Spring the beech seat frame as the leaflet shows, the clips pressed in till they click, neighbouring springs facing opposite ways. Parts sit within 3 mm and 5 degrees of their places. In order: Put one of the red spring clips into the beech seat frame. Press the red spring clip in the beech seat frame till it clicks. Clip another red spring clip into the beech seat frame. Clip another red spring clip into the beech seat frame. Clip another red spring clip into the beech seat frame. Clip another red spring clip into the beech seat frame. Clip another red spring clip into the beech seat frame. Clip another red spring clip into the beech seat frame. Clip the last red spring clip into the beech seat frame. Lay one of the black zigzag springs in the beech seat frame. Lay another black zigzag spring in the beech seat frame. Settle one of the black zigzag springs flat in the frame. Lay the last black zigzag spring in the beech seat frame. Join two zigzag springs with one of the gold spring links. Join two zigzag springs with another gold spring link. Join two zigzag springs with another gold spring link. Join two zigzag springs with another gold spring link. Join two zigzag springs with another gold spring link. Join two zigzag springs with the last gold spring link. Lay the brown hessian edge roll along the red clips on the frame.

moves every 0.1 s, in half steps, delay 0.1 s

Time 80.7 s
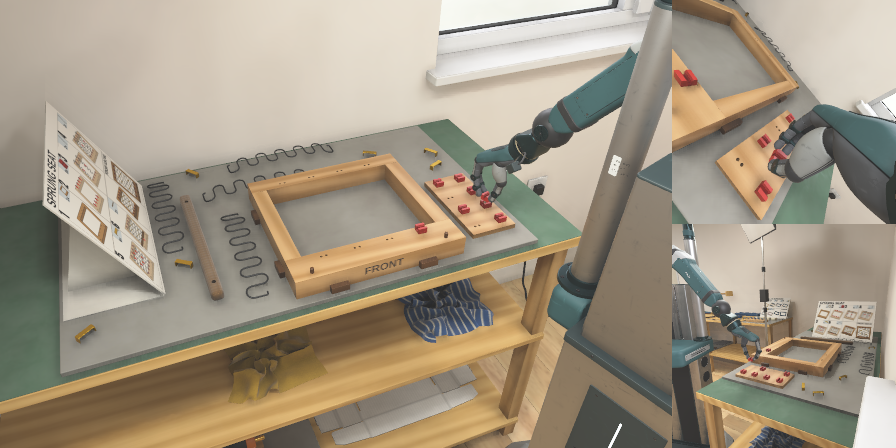C538 R580685518499600500443500582016t515530624i521561626m505562625e636572444

R457498610500506500500
R459500610500506500500t501504499i500498499
R461500610t501503499
R459500610502504500500
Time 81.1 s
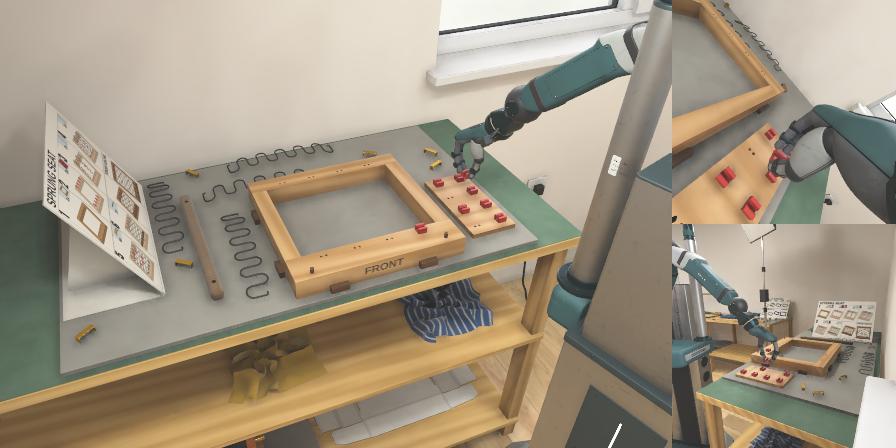C538 R571683539500600499446501584017t515530624i521562625m505563626e629579457

R459498610502504502500
R459498608502504502500t500506499i500496499m500498499
R461498606502504502500t500508498i500495499
R467500594t500509498i500494499m500497499
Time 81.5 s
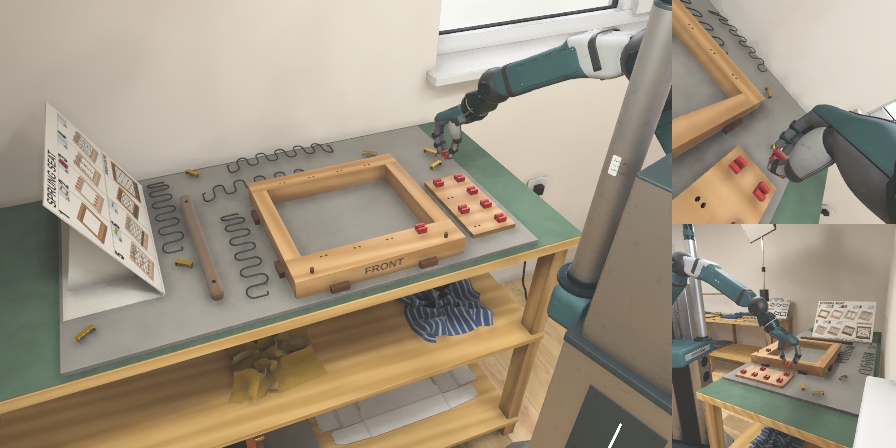C538 R563683561500600499449501586017t515530624i521562625m505562625e622592471

R474500573502502502500
R484500545t501507498m500498499
R493498520t501506499i500496499
Rt501504499i500497499
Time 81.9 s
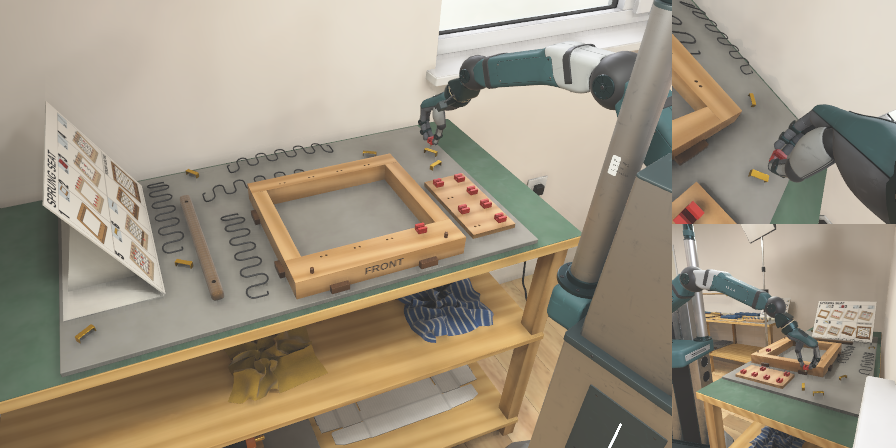C538 R557683577500600499450501587016t515531624i521561626m504562625e618605481

Rt500503500m500499500
Ri499498499
Rt500502499 B499500497
Ri500499500 B496500486
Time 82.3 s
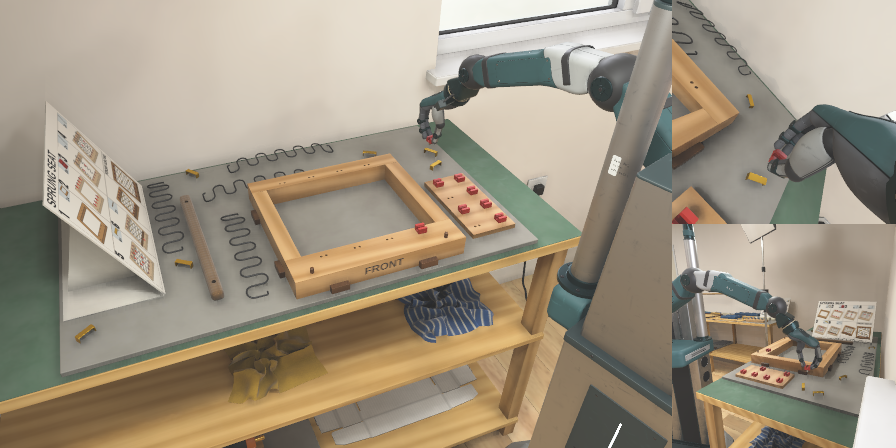C538 R557683577499600499450500587017t515530625i521561626m504562625e618606481

B491500470
R502500500t501503500 B486501455
R502500500500500500500t501506499i500496499 B482501442
R504500500t501507499 B480501433
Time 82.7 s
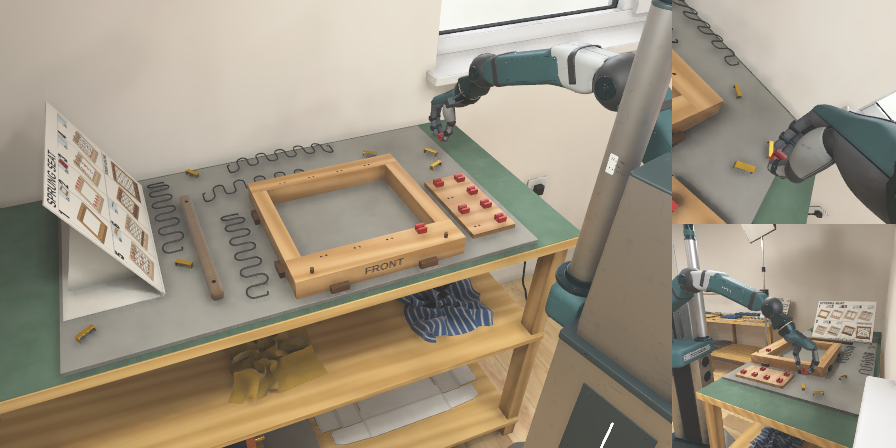C538 R567683581499600500457500590018t515530624i521562626m504562626e621606481

Rt500505499 B478501427
R502500500t500504499i499497499 B477502424
R500500500t500503499 B477502425
B479501431
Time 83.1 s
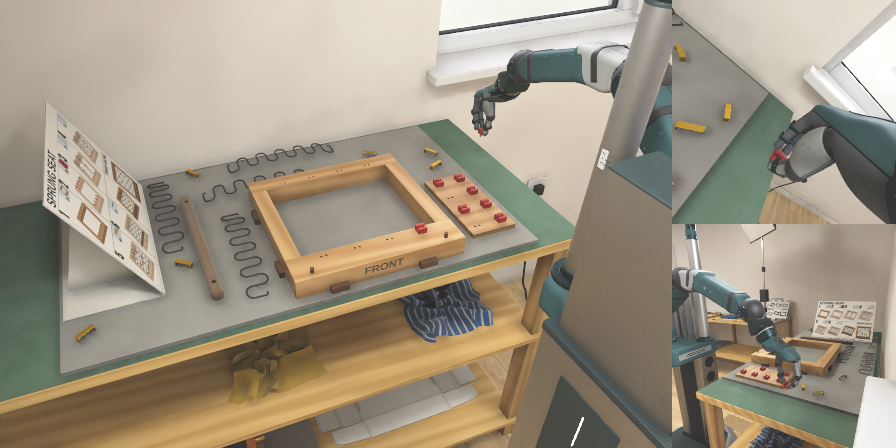C538 R596683588499600500476500597017t515530624i521562626m504562626e628606479

Rt500502499i500498499 B482501441
Rt500502500 B485501452
R500500500t500503500 B490501465
R498500500t501507499i500496499m500498499 B495500482
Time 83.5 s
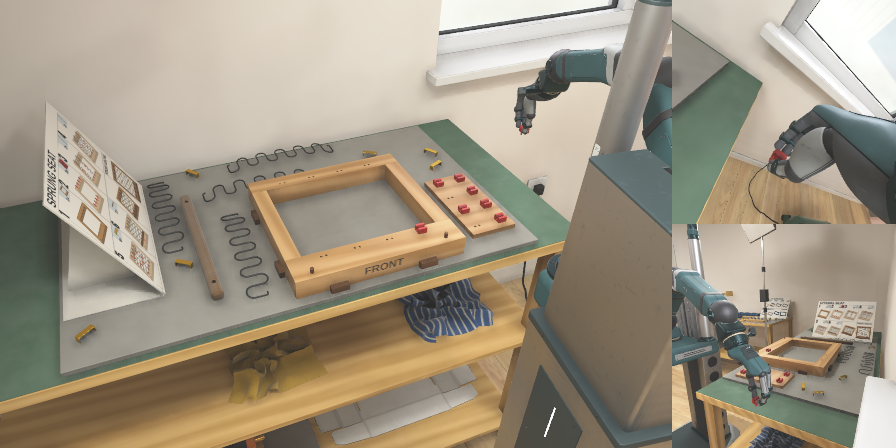C538 R621683590499600500493500600018t515529624i521561625m504562626e634606477

R498500500 B495500496
R498498500t500505498i500497499 B486500507
Rt500504499m500499500 B472500515
Ri500498500 B457499524
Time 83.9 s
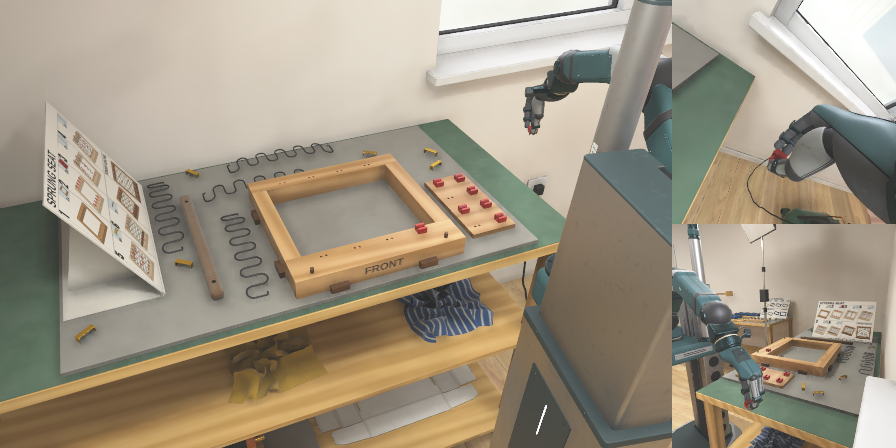C538 R623683589499600500496500600017t515530625i521561625m504562625e632606476

R496500498 B446499530
Rt501505499i500497499 B439498533
Rt500504499 B436498534
Rt500503499 B436498534
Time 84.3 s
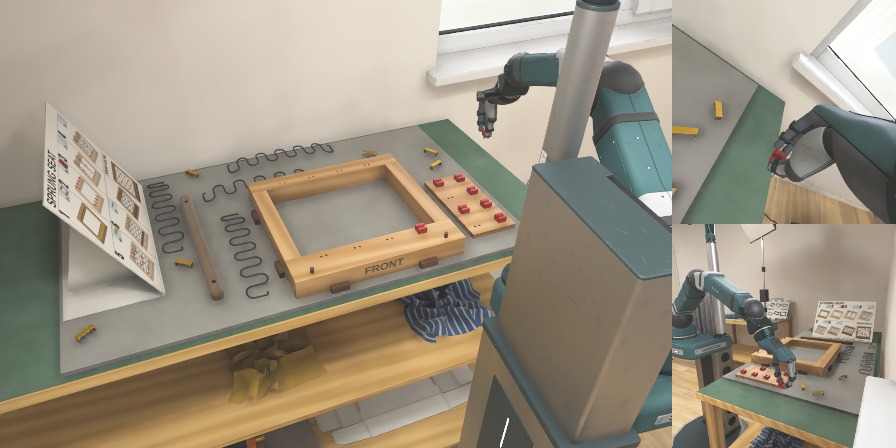C538 R588683585499600500488500599017t515530624i521562626m504562626e607606472

Ri500498499 B439498531
Rt500503500 B446499528
Rt501504499m500499499 B456499522
Rt501506499i499496500m500498499 B469499516
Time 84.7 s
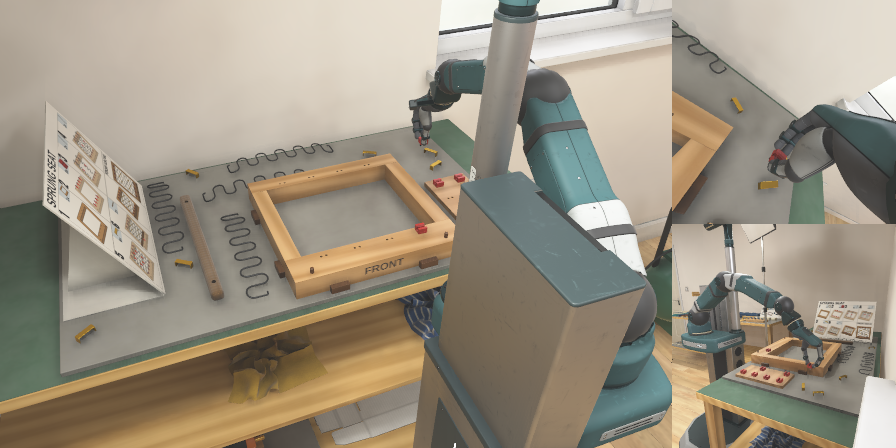C538 R547683575499600500479500598017t515530624i521561625m504562626e576606465

R504500500t501505499i499497500 B484500509
Rt500505499
Rt500504499m500499499
Rt500503499m500499500
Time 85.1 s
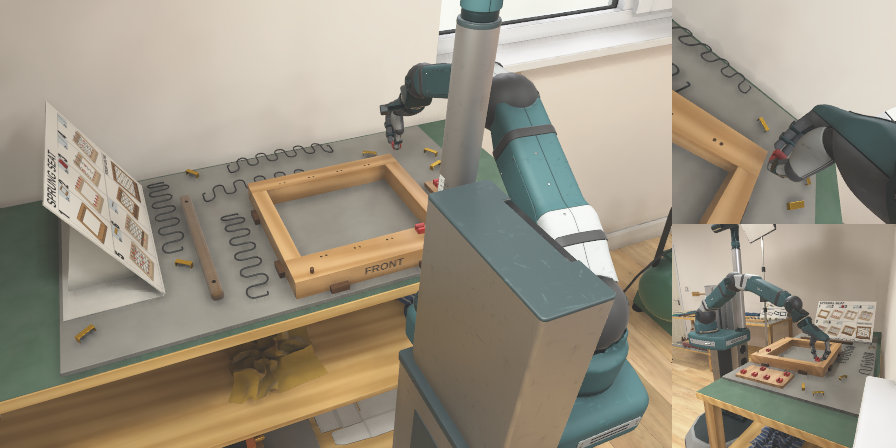C538 R534683571499600500476500597017t515530625i521562626m504562625e566606462

Ri500498499
Rt500502499
Rt500502500
R500498500t500503500
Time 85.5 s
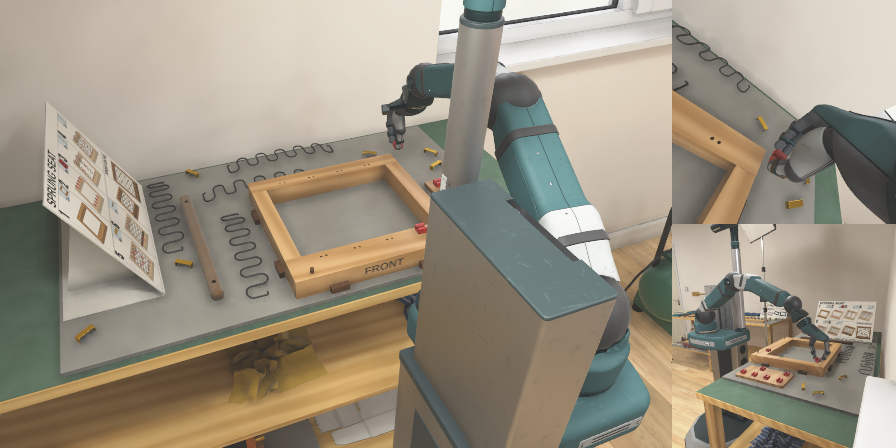C538 R534683572499600500476500597017t515530624i521562626m504562626e566606462

Rt500506499i500497499
Rt500505499
R500500500t500504499
R494500496500498500500t500503499
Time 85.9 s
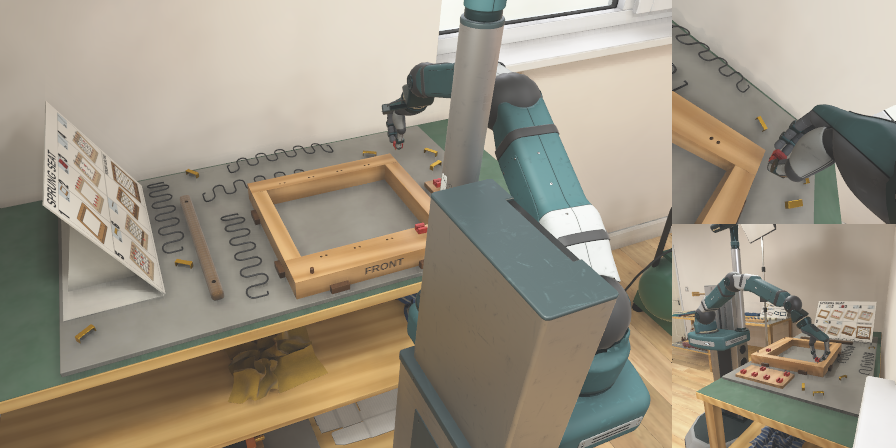C538 R535683572499600500476500597017t515530625i521561625m504562626e566606462

R471504483502494500500i500498500
R446506471502490500500
R424508460502484498500t500503500
R418508458504482498500
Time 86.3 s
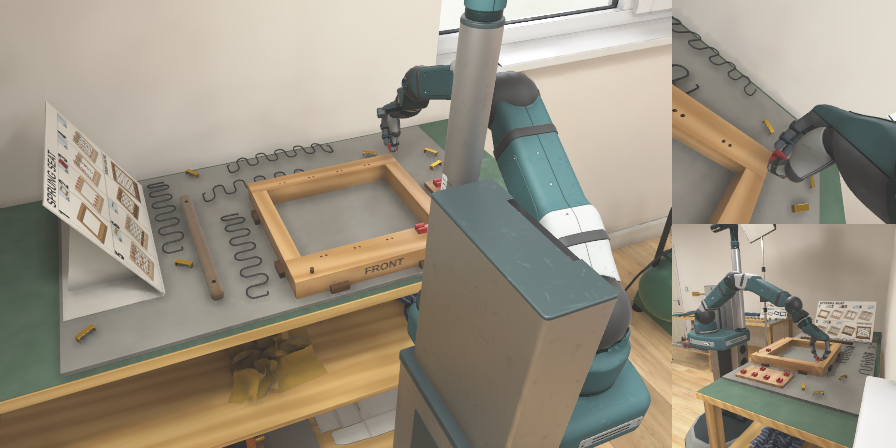C538 R529684569499600501473499596017t515530624i521562626m504562626e564604461

R430508463504486500500t500502500
R451506472502490500500i500499499m500500499
R473504485
hold
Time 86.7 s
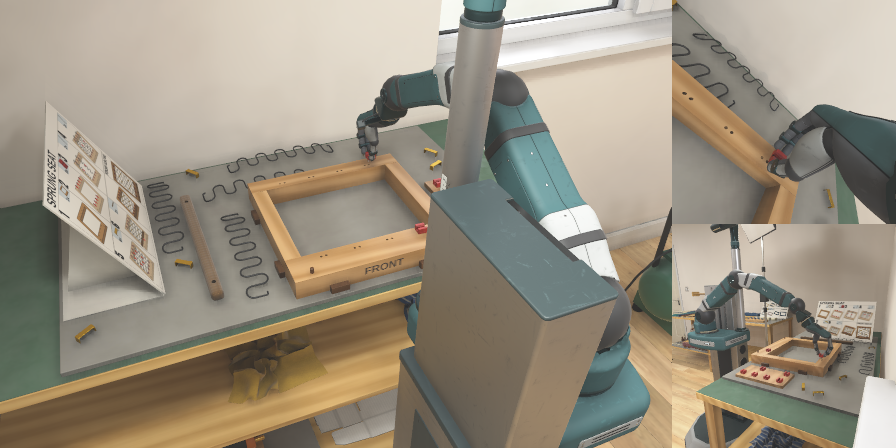C538 R516685562500600503463498593018t515529625i521561626m504562626e559602458

hold
R500498500m500499500
Rt500503499i500498500
hold
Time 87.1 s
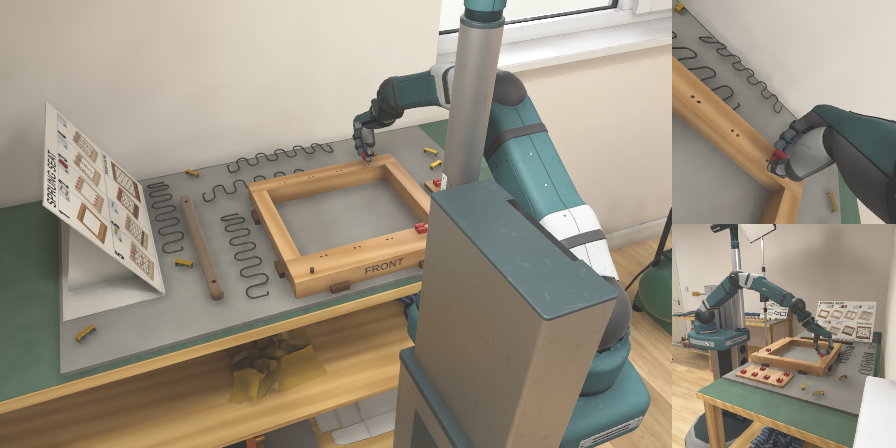C538 R514686561500600503462498593018t515529625i521562625m504562625e559602458

hold
R500504500498502500500
R500506500496502500500
R500510502494502500500
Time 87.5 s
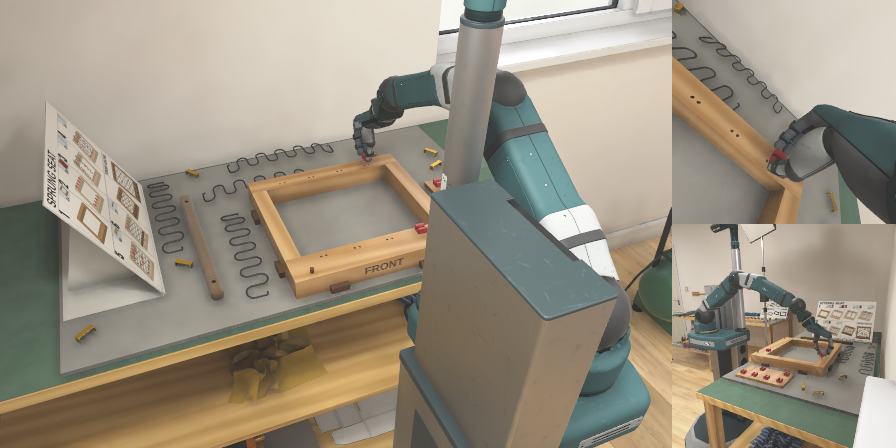C538 R514686561500600502463498593018t515530625i521562626m504562625e559603458

R500510502494502500500
R500512500496502500500
R500508500
R500506500
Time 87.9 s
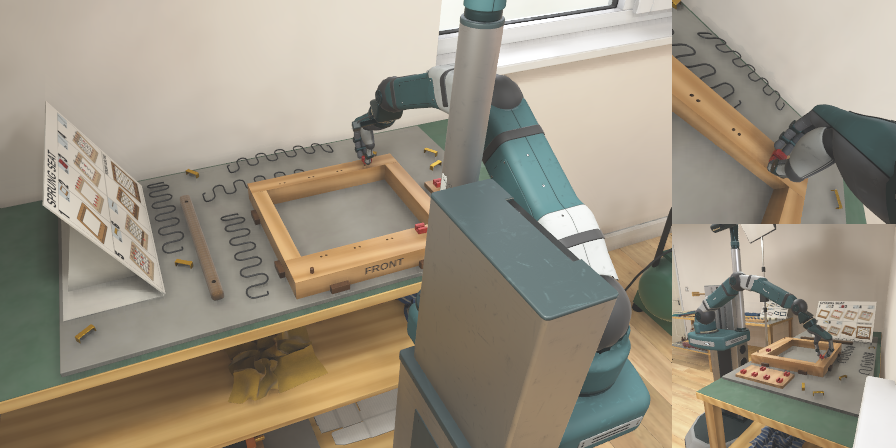C538 R514688561500600498464502593018t515530625i521562626m504562625e558605459

hold
hold
hold
R502506498t501509498i500495499m500498500
R502510498t502517495i499490497m500495499
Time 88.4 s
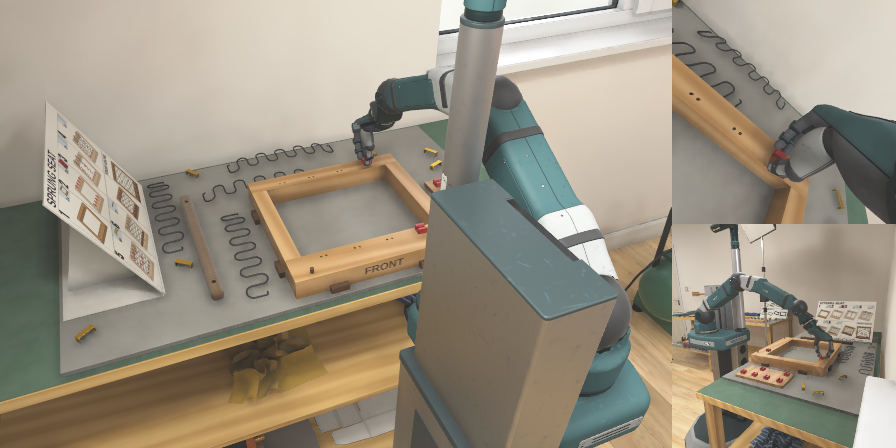C538 R514689562500600498464502593018t515530625i521562626m504562625e558605459

R500512500t503525491i499484494m500492497
R500512500500502502500
R500510500t502522492
hold
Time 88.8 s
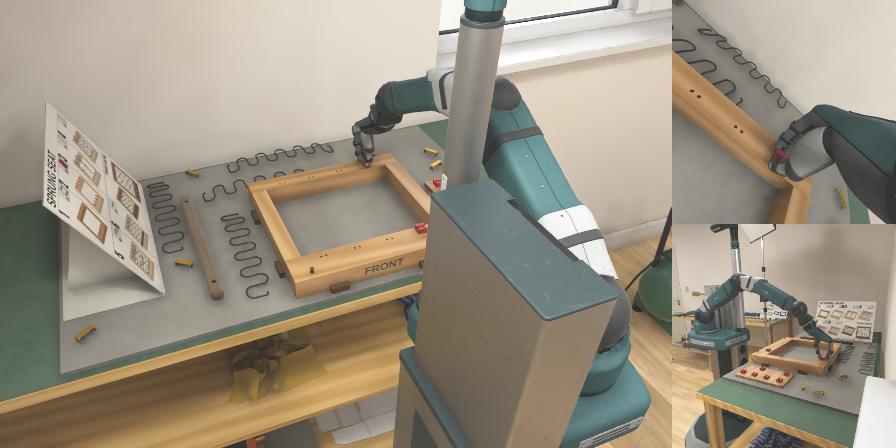C538 R514690561500600499465501594014t515532624i521561625m504561625e558606460

Rt502521493i499486495
Rm500494498
Rt502516495i499490496m500496498
R500506500t501505499i500497499m500498500
R500504500t500499500i500501500m500501500
R500500500t500497500i500503500m500503500
R500496500t500495500i500505500m500505500
R500482500t500492500i500509500m500509500
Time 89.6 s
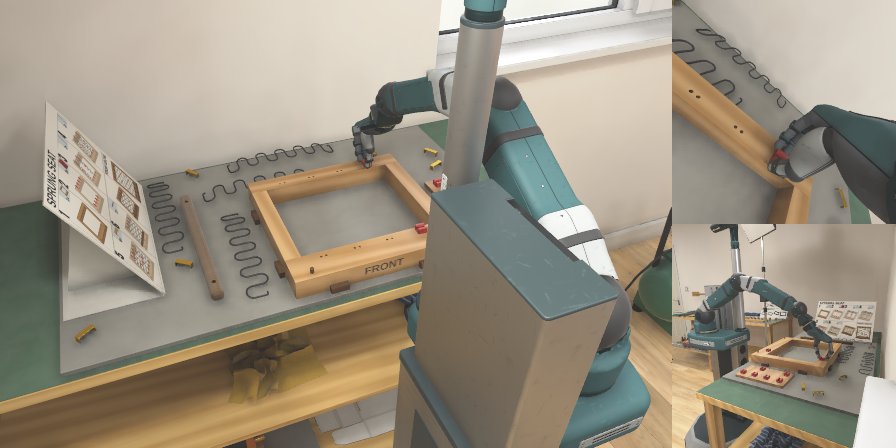C538 R514690561499600499465501594018t515529625i521562625m504562625e558606460

R504468494t500494500m500507500
R512464465t500497500i500505500
R525470435i500501500
R534482410
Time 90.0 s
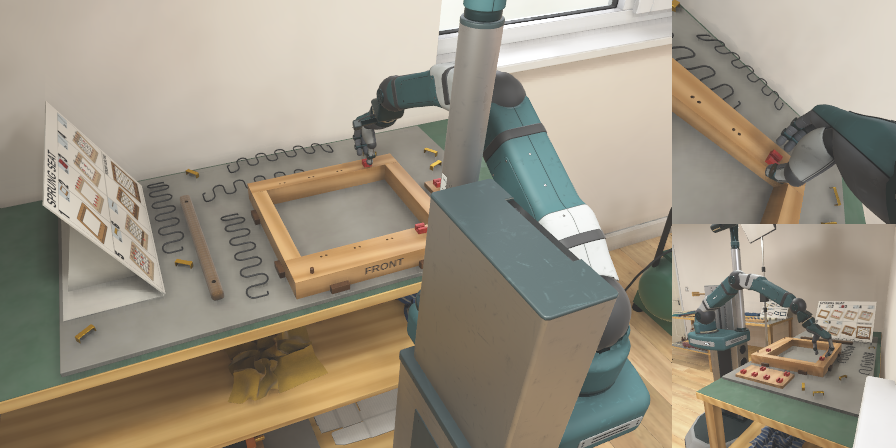C538 R515686559499600499465501594033t515523625i521570625m504570625e559601457

R539494400500498498500
R541502394
R541502392
R541500392
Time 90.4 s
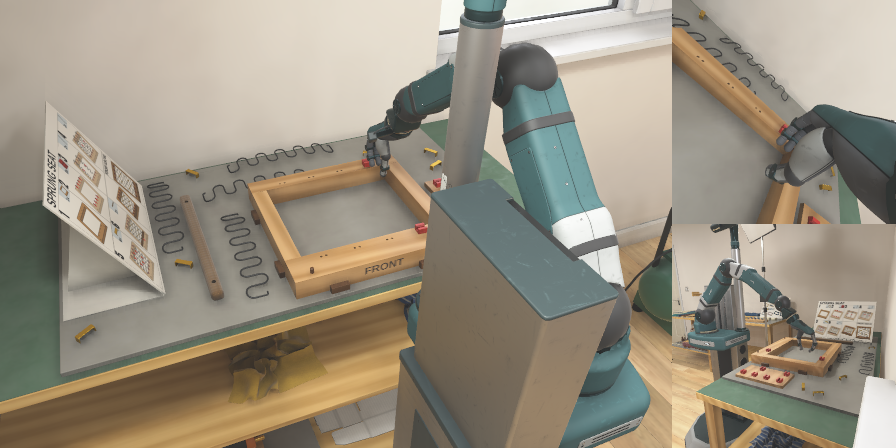C538 R523684540500600500464500593033t515523625i521570625m504571625e564586444

R541500394500500500500
R541502394
R541502394
R541502396498498498500
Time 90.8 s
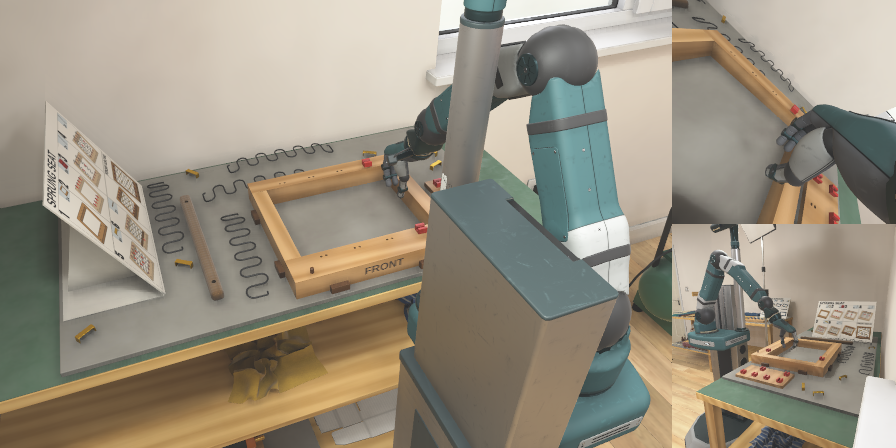C538 R531684518499600501464499593033t515523625i521570625m504571625e570575429

R537502402
R530500420
R521500443
R510500469
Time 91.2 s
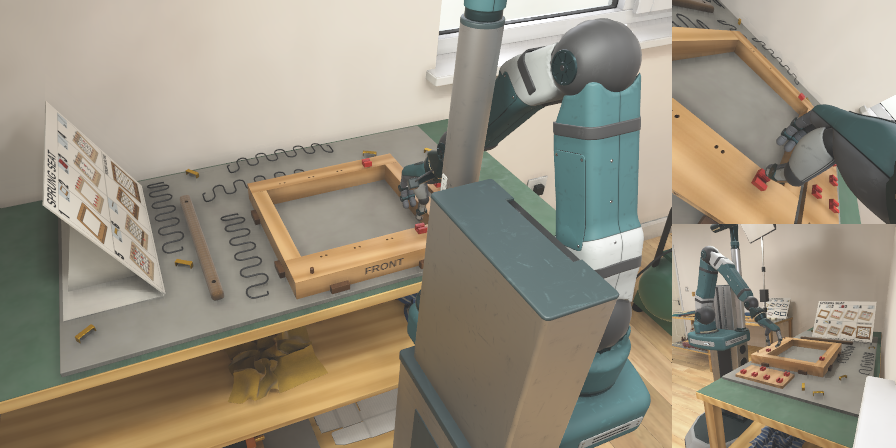C538 R538684498500600501464499593033t515523625i521570625m504571625e575569415

R503500490
hold
R500500502500500500500
R500500500
